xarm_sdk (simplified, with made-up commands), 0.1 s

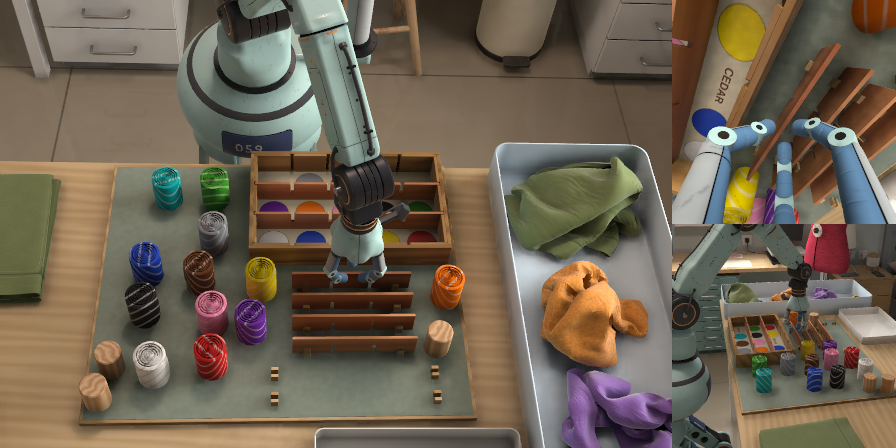R 437 160 892, 0 0 -100, 100 -4 0, 23, tips 0 -20 146, 16 9 146, -17 10 146. Base. Camera 1279 6 2206, -58 8 -81, 7 100 5
arm.set_servo_cartesian([437.5, 160.4, 891.8, -179.9, 0.0, 87.9])
arm.set_gripper_position(138)
arm.move_thumb(0.0, -19.9, 146.3)
arm.move_index(16.4, 9.5, 146.5)
arm.move_middle(-16.9, 10.2, 146.5)
base.move(0.0, 0.0, 0.0)

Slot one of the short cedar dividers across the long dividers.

arm.set_servo_cartesian([437.5, 160.4, 881.8, -180.0, -0.1, 87.9])
arm.set_gripper_position(102)
arm.move_thumb(0.0, -17.9, 146.3)
arm.move_index(15.4, 8.5, 146.5)
arm.move_middle(-15.9, 9.2, 146.5)
